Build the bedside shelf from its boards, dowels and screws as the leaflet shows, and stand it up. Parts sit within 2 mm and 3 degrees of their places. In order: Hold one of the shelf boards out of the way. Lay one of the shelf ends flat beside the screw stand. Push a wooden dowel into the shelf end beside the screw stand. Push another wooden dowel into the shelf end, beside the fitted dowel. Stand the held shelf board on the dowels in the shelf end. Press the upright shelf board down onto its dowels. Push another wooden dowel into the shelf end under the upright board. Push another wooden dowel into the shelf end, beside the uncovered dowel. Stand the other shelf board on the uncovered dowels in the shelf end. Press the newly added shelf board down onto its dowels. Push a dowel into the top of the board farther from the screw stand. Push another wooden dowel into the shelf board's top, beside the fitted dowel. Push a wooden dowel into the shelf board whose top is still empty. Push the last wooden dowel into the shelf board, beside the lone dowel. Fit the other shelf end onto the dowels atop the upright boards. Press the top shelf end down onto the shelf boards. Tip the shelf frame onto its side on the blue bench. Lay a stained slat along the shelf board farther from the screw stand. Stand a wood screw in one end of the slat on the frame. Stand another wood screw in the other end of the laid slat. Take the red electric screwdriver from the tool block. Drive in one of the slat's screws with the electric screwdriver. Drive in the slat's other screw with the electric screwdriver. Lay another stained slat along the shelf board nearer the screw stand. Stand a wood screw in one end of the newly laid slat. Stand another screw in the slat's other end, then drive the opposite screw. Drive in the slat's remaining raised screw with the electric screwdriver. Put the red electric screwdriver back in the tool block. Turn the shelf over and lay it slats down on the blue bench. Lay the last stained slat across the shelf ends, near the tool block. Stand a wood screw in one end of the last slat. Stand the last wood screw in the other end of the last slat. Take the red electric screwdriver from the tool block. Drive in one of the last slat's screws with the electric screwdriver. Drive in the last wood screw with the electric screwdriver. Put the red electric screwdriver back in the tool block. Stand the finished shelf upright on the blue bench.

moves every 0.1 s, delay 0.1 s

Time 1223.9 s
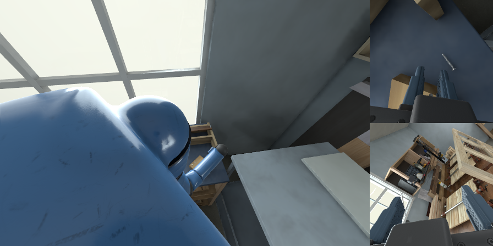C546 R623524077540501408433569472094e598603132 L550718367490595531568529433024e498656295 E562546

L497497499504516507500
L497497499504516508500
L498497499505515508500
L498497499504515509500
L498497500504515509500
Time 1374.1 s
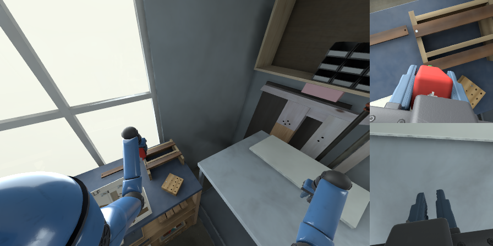C537 R660677323515598513569499427018e596642262 L429661392498593537600500505046e444649304 E520537

hold
hold
hold
hold
L499506501
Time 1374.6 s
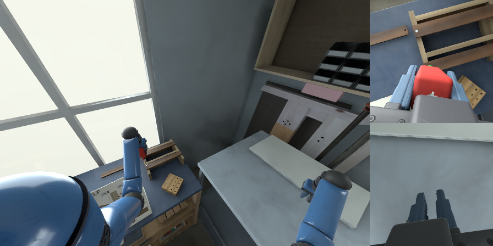C537 R660677323515598513569499427018e596642262 L429662392498593536600500505046e445649304 E520537

L499507501
L499508501
hold
L500509501
hold
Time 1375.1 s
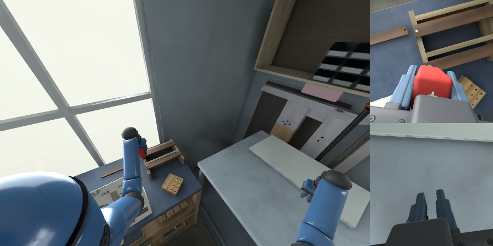C537 R660677323515598513569499427018e596642262 L429662392498593537600500505046e444649304 E520537

L499510502
L499511502
hold
L499512502
L499512502
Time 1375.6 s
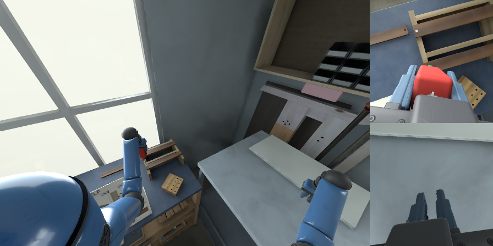C537 R659677323515598513569499427018e595642262 L428662392498593537600500506046e444649305 E520537

L499512502
L499513502
L499513502
L499514502
hold
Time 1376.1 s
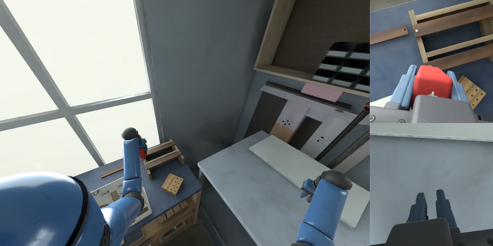C537 R659677323515598513569499427018e595642263 L428663392498593537600500506046e444649304 E520537

L499514503
L499515503
hold
L499516502
hold
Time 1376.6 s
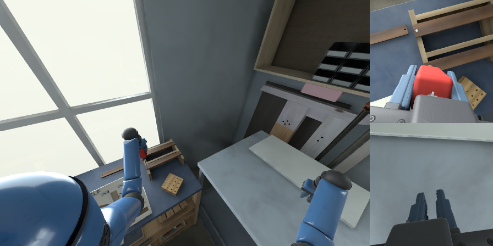C537 R659677323515598513569499427018e595642263 L428663393498593537600500506046e444649305 E520537

L499516503
L499517503
hold
hold
hold
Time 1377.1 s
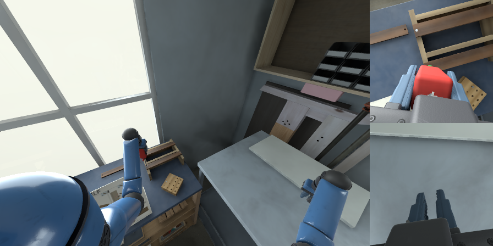C537 R659677323515598513569499427018e595642263 L428664393498593537600500506046e444649305 E520537

L499516503
hold
L499516503
hold
hold
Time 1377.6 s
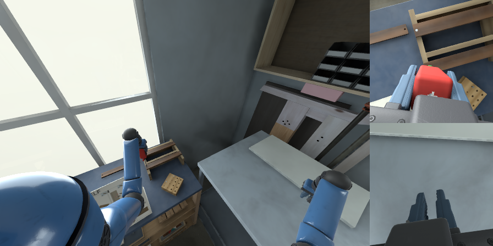C537 R659677323515598513569499427018e595642263 L428664393498593536600500506046e444649305 E520537

L499516502
hold
hold
hold
L499515503
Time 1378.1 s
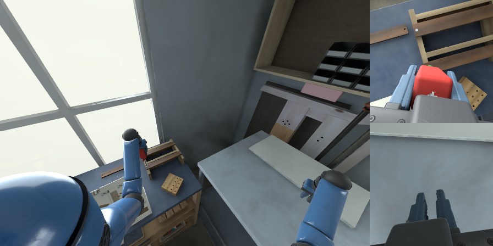C537 R659677323515598513569499427018e595642263 L428665393498593537600500506046e444649304 E520537

hold
L499515503
hold
L499515502
hold
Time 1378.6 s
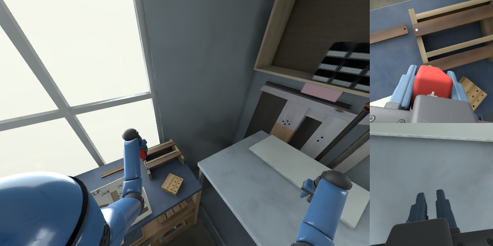C537 R659677323515598513569499427018e595642263 L428665393498593536600500506046e444649304 E520537

hold
hold
hold
hold
hold
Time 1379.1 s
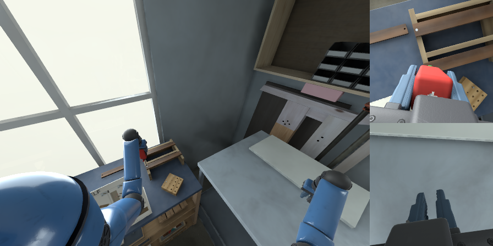C537 R659677323515598513569499427018e595642263 L428665393498593536600500506046e444650304 E520537

L499516502
L499518502
hold
L499518503
hold
